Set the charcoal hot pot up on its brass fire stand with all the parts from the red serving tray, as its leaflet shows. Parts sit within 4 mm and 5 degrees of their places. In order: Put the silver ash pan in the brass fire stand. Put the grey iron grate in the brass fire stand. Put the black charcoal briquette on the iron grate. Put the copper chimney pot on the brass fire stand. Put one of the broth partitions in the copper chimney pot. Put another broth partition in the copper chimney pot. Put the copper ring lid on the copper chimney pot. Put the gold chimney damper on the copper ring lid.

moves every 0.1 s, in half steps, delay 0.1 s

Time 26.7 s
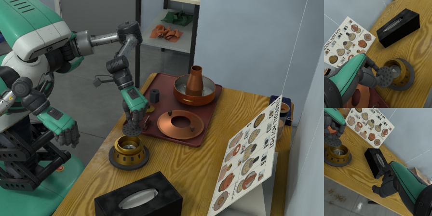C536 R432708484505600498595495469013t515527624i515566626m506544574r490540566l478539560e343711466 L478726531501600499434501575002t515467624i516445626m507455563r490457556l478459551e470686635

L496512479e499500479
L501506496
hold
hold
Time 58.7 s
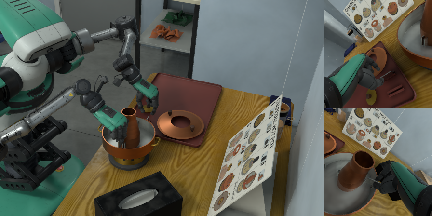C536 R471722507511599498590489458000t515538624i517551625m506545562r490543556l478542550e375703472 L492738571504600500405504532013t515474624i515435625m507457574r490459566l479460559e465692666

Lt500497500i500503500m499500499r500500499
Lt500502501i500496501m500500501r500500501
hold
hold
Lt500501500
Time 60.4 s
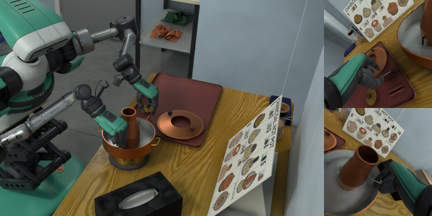C536 R471727507511599498590489458000t515538624i517551625m506545562r490543556l478542550e375705472 L492738571504600500405504532013t515473624i516433626m506457574r490460566l479461559e465692666

R499510502
R500510500
R500510500
R498510499
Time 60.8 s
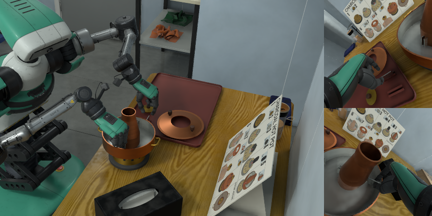C536 R471729507511599498590489458000t515538624i517551625m506545562r490543556l478542550e375707472 L492738571504600500405504532013t515473624i516433626m506457574r490460566l479461559e465692666

hold
hold
hold
Rt501508497i501493497 L502514501498500499500t500496500i500503500
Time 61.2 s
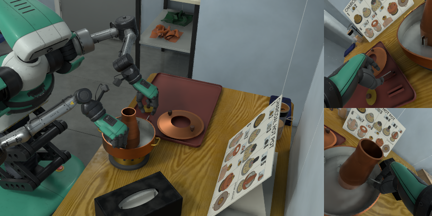C536 R471731507511599498590489458000t515538624i517551625m506545562r490543556l478542550e374707472 L492738571504600500405504532013t515473624i516433626m506457574r490460566l479461559e465692666

Rt500502499i500498499 L503528502t500495500i500505500
R499496502t500499500i500501500 L502534501t500495500i500505500
R499490502t500498500i500501500 L500528500t500495500i500506500
R499466502i500502500 L499524502t500496500i500506500
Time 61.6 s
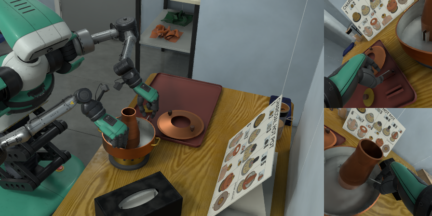C536 R471730507511599498590489458000t515536624i516552626m506545562r490543556l478542550e374707472 L493744571504600499405504532006t515468624i516438626m506457574r490460566l479461559e465694666

R498438499t501498500i500502500e509470505 L499522502t500496500i501506500
R487414490t501494500i499508500m500500502r500499502l500499501e500458503 L499516502t500496500i501506500
R470408479t500491500i498512500m500499505r500498504l500499503e487460497 Lt500496500i501506500
R444424458t500494500m500499504r500497505l501498506e454474484 Lt500495500
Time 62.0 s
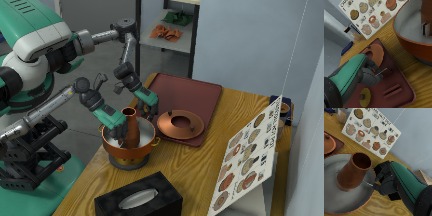C536 R470718506511599498590489458003t515532624i516557625m506545564r490542557l478541551e375702472 L493747571504600499405504532000t515463624i516445626m506457574r490460566l479461559e465696666

R423450442t500498500m500499507r500499506l501499504e430492475 Lt499495500i500504499
R414466432m500500504e411498473 Lt500497498i501505498
R410474429i500501500m500501504r500500504l500500502e405502478 Lt501493497i502510497m500500498r500500498l500499498
R410476429m500500502r500500502e403504484 Lt501489495i502513495m500500497r500500497l501500497
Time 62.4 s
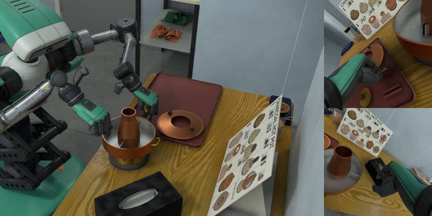C536 R455708494512599498590489458011t515528624i515565625m506543570r490541563l479540556e362699468 L493748571504600499405504532000t515462625i517447626m506457574r490460566l479461559e465696666

R412476433500500503500m500500502r500500502e405500491 Lm500500497l501500497
R427482445m500500502l500500502 Lt501488496m500500497r500500497l501499497
R447484458m500500502 Lm500500497r500500497l501500497
R472494478 Lm500500497r500500497l500500498
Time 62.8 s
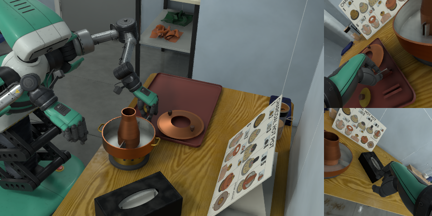C536 R440704483511599498590489458011t515528624i515566625m506543572r490541565l478540558e344700466 L493747571504600499405505532000t515461624i517448625m506456571r490460563l479461556e465696666

Rl501499501 Lm500500497r500500497l500500498
hold
Lm500500497r500499497l500499498
hold
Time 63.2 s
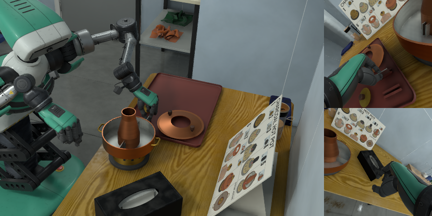C536 R437703480510599498590490458011t515528624i515566625m506543574r490541566l479539560e340700466 L493748571504600499405505532000t515461624i517448626m506456567r490460559l479460553e465696666

L500486500m500500497
L500466500497500500500m500499498r499499499l500499499
L502440501
L500416503497500500500e493472502
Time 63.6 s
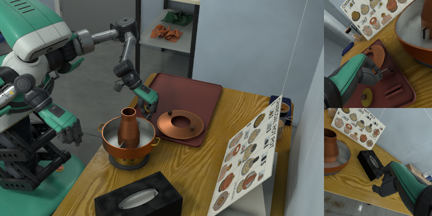C536 R437703480510599498590490458011t515528624i515566625m506543574r490541566l479539560e340700466 L493743571504600498405505532000t515461624i517448626m506456564r490459557l478459551e465695667

L500400500m500499499r500499499e496466499
L498390496e495460491
L494394482e501460476
L486406463500498500500e506452454
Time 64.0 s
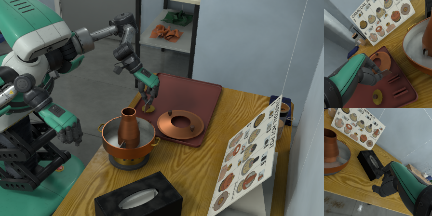C536 R437703480510599498590490458011t515528624i515566625m506543574r490541566l479539560e340700466 L493724571504600497405505532000t515461624i517448626m506455563r490458556l478459551e464689667

R498500499 L480430441500494500500
L475454425500492500500
L473478415500492500500
L471492411501492498500
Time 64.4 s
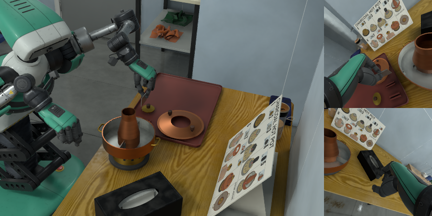C536 R437703480510599498590490458011t515528624i515566625m506543574r490541566l479539560e340700466 L488711559504600497404504528000t515461624i517448626m506455563r490458556l478459551e466681655

L474500421501492498500e503476413
L478508434500492500500e499484430
L485516455e498490455
L490524477e503506477
